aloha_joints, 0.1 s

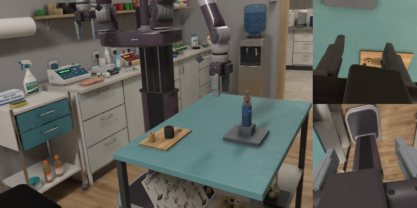R joints -23 5 14 118 0 42 23, 344 -66 444, 0 0 -100, 0 -100 0, 94. L joints 59 56 19 73 -1 32 23, 297 592 208, -1 0 -100, 99 -14 -1, 64. Torso joints 976. Base. Camera 1405 1013 537, -79 -53 -30, -53 84 -7
[1.036, 0.980, 0.332, 1.276, -0.012, 0.555, 0.400, 0.68, -0.404, 0.095, 0.244, 2.067, 0.000, 0.736, 0.405, 1.00, 0.976, 0.000, 0.000, 0.000]

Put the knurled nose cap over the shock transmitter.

[0.969, 0.956, 0.379, 1.331, -0.013, 0.480, 0.617, 0.68, -0.404, 0.095, 0.244, 2.067, 0.001, 0.736, 0.403, 1.00, 0.976, 0.000, 0.000, 0.000]
